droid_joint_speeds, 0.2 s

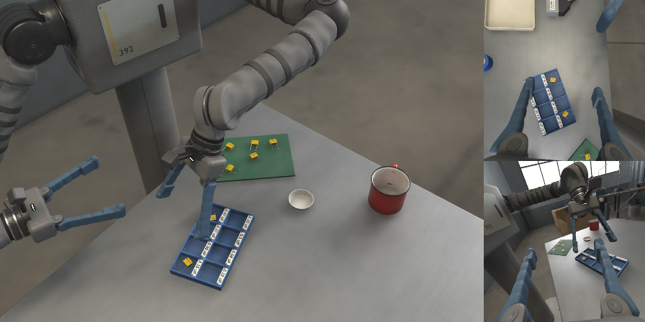R joints 1 40 16 110 -87 108 -93, 394 -250 201, 4 100 -7, 100 -4 -8, 124. L joints 91 14 -94 96 -106 69 -23, 492 -140 131, 4 -46 -89, -100 -8 0, 124. Camera 1101 -354 978, -57 35 -74, 56 83 -5

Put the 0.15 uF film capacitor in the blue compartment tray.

done
